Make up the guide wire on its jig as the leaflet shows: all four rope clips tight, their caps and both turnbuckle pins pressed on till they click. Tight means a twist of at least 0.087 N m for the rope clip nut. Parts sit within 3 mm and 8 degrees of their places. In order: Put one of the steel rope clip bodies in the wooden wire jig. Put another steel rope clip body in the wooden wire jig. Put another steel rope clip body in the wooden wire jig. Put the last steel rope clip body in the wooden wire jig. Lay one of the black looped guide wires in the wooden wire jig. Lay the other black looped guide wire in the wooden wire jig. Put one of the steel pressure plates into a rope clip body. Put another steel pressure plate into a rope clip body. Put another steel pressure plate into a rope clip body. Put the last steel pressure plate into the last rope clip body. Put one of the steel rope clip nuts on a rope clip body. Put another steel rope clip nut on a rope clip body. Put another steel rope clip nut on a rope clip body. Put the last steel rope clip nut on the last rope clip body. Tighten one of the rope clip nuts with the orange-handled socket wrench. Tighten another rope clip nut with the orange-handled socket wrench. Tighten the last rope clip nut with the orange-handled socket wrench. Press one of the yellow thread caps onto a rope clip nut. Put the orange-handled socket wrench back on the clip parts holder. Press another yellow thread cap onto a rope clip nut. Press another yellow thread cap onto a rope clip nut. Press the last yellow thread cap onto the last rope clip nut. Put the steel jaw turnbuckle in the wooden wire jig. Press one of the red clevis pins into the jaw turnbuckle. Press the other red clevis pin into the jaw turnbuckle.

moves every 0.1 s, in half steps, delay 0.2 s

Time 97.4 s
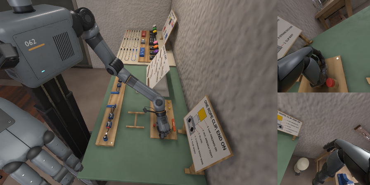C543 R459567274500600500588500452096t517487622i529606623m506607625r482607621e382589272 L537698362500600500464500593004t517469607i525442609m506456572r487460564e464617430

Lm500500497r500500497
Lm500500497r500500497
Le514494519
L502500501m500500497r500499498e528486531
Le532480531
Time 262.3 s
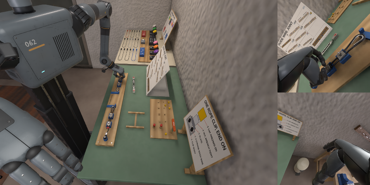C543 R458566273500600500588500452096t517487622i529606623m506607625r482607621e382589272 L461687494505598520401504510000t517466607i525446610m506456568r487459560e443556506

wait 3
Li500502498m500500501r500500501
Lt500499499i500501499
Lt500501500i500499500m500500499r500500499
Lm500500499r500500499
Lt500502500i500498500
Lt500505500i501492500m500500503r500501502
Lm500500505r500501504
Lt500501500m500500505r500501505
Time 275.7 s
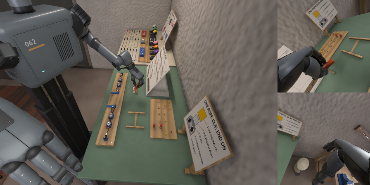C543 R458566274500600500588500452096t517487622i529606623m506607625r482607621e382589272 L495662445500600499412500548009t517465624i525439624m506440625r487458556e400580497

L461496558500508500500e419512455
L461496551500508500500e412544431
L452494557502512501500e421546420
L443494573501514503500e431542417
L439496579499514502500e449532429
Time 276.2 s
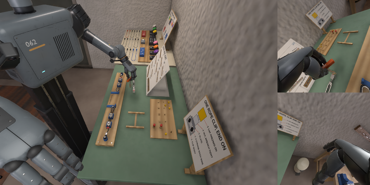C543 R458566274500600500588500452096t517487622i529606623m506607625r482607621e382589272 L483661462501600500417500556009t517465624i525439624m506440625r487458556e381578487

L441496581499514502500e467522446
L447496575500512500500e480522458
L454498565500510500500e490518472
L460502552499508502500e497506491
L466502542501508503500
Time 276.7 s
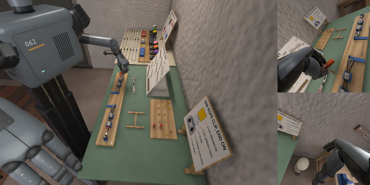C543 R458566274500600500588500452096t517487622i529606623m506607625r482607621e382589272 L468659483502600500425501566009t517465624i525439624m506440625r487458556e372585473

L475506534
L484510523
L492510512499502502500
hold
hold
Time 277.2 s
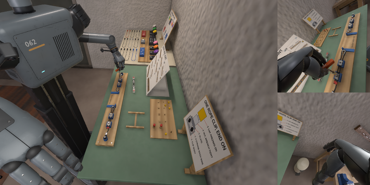C543 R458566274500600500588500452096t517487622i529606623m506607625r482607621e382589272 L461661493500600500428500569009t517465624i525439624m506440625r487458556e372584473

L500500500
hold
hold
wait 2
L501502503501504498500
L501506506
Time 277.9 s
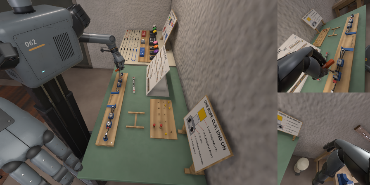C543 R458566274500600500588500452096t517487622i529606623m506607625r482607621e382589272 L461661493500600500428500570009t517465624i525439624m506440625r487458556e372584474

L502508504
L502508501500502500500
L500506500
L498504499
hold
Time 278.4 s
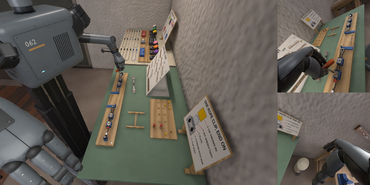C543 R458566274500600500588500452096t517487622i529606623m506607625r482607621e382589272 L462663494501600500430500571009t517465624i525439624m506440624r487458556e374585474

L500502500
L500502500
L500502500
L500502500
L500504500
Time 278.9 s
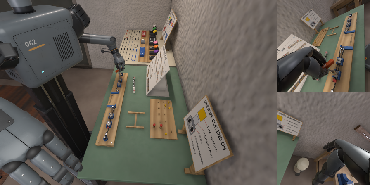C543 R458566274500600500588500452096t517487622i529606623m506607625r482607621e382589272 L461664494501600500430500571009t517465624i525439624m506440625r487458556e374585474

L500504500
L500504500
L500506500
L500508500
L500508500
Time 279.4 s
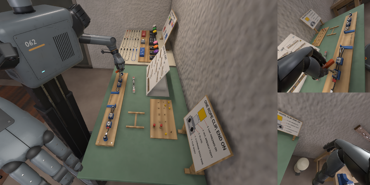C543 R458566274500600500588500452096t517487622i529606623m506607625r482607621e382589272 L461665493501600500430500571009t517465624i525439624m506440625r487458556e374586474

L500506500
hold
hold
L500502500500516500500e512520496
L500504500500538500500e526534501
L500504500500568500500
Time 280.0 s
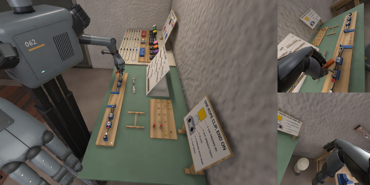C543 R458566273500600500588500452096t517487622i529606623m506607625r482607621e382589272 L461667493501600500431500572009t517465624i525439624m506440624r487458556e375588474

L500504500500594500500
L502504501501608503500
L501504503501610503500
L499502502501610503500
L500502500502612501500
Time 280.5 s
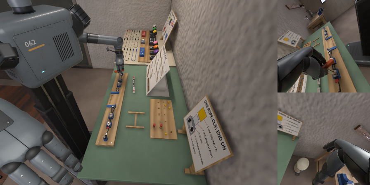C543 R458566273500600500588500452096t517487622i529606623m506607625r482607621e382589272 L461667493502600500491500600009t517465624i525439624m506441624r487458556e387589485

L499502502502612501500
L499502502502610501500
L501502503502610501500
L501502503502610501500
L501502503502612501500
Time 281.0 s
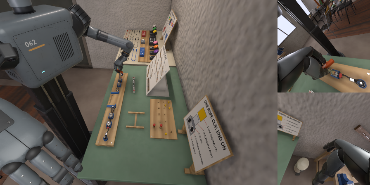C543 R458567273500600500588500452096t517487622i529606623m506607625r482607621e382589272 L461667493502600500586499551009t517465624i525439624m506441624r487458556e406580499

L499502502502604501500
L499502502502564501500
hold
L499502502500504500500t501481493i499510497m500508497r500499500
hold
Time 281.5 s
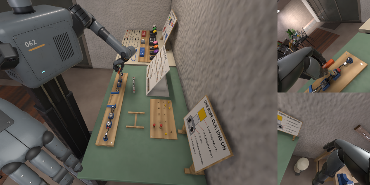C543 R458567273500600500588500452096t517487622i529606623m506607625r482607621e382589272 L461667494501600500597499475009t517465624i525439624m506441624r487458556e414571504

hold
hold
L500500500500500500500
hold
hold
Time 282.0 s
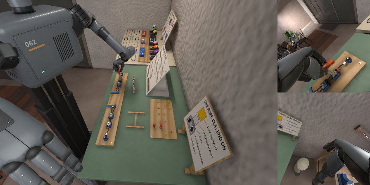C543 R458567273500600500588500452096t517487622i529606623m506607625r482607621e382589272 L461667494501600500596499473009t517465624i525439624m506440624r486457556e414571504

hold
L500500500
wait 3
L500500500500498500500t501482493
L499502502500486500500t500491498i500504499m500504499
L499504502500474500500t500501500i500499500m500501500
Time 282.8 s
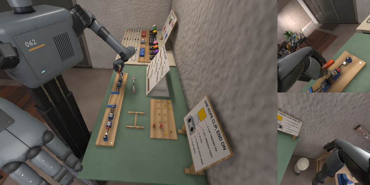C543 R458566274500600500588500452096t517487622i529606623m506607625r482607621e382589272 L461667494501600499596499474009t516465623i525439624m506440624r486457556e414571504

L499504502500478500500m500499500
L499504502500486500500t501501500i500498500m500498500
L500502500500490500500t500501500i500497500m500498500
L500494500500488500500t500503500i500496500m500497500
L500470500500484500500t500510499i501492500m500492499r500502504
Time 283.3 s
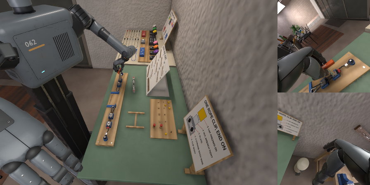C543 R458566274500600500588500452096t517487622i529606623m506607625r482607621e382589272 L461667494501600500599499490014t516467624i525437624m506438625r486457556e412573503

L498452499500476500500t501508499i501494500r500501505
L498464499500448500500t501506500i500497500m500495500r500501505
L498488499500416500500r500501505
L500500500500402500500r500501505
L501502498498400499500r500501504
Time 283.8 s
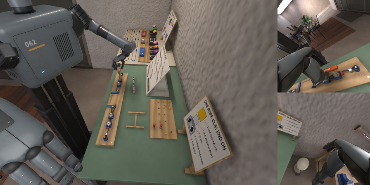C543 R458567273500600500588500452096t517487622i529606623m506607625r482607621e382589272 L461660494501600500598499521029t517476623i526430624m506430624r487458562e408573503

L501502498498400499500
L498500499497400501500
L498500499498402499500
L500500500500400500500e438546434
L500500500500400500500e440566411
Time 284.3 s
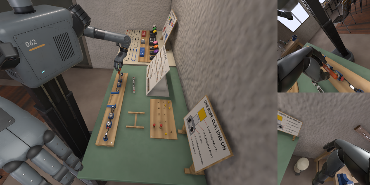C543 R458566274500600500588500452096t517487622i529606623m506607625r482607621e382589272 L461660493501600500531500595030t517476624i526430624m506430625r487460566e393584492

L500502500498400499500e448570395
L501502498500402500500e454552397
L499502497500402500500
L500500500500402500500
L499500502500400500500e443480430
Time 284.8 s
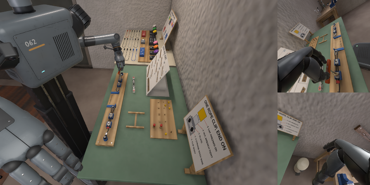C543 R458566274500600500588500452096t517487622i529606623m506607625r482607621e382589272 L462660493501600500442500581030t517476624i526430624m506430625r487460566e379598466

L501500503502400501500e435448456
L499504502503406499500e443442466
L499524497501440498500e467460485
L498542496499474497500e489480505
L498534499500492500500e497492508
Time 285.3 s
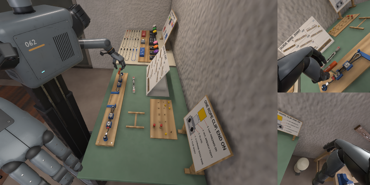C543 R458566273500600500588500452096t517487622i529606623m506607625r482607621e382589272 L461662494500600500401500512030t517476624i526430624m506430625r487460566e366589454

Le499498502
hold
hold
hold
L501500498
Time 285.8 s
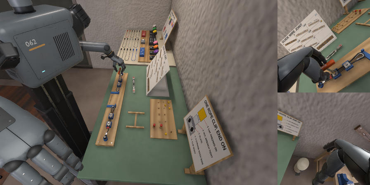C543 R458566274500600500588500452096t517487622i529606623m506607625r482607621e382589272 L461666494500600500400500508030t517476624i526430624m506430625r487460566e366588455

Lt500494500i500504500m500505500
hold
L502500501500504500500i500504500m500505500
L500500500501508498500t500495500i500504500m500505500
L499500502501514498500t500496500i500504500m500505500e503496514
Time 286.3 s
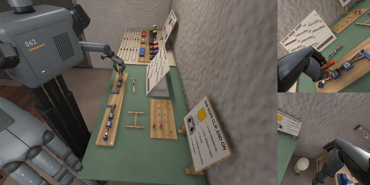C543 R458566274500600500588500452096t517487622i529606623m506607625r482607621e382589272 L461666493500600500400500509021t517472624i525434624m506434625r487460566e366589455

L500500500500520500500t500495500i500504500m500505500
L500500500500528500500t500495500i500504500m500505500e509494530
L499500502500534500500t500499500i500504500m500505500
L500500500500538500500t500495499i500501500m500502499
L500504500499540502500t501488496i500504498m500504497r500500498
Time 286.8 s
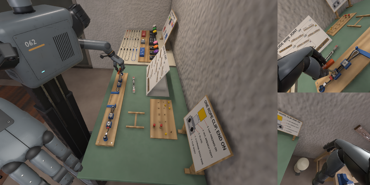C543 R458566274500600500588500452096t517487622i529606623m506607625r482607621e382589272 L461666493501600500405501531011t517467624i525439625m506441625r487460566e367586462

L500506500499552502500t502480493i499507497m500506496r500500497e528498551
L500504500500574500500t502480492i499509496m500508496e542518548
L500504500500594500500t501481493i499511497m500509496r500500497e559546535
L500502500499604502500r500500497e569542544
L500502500499608502500
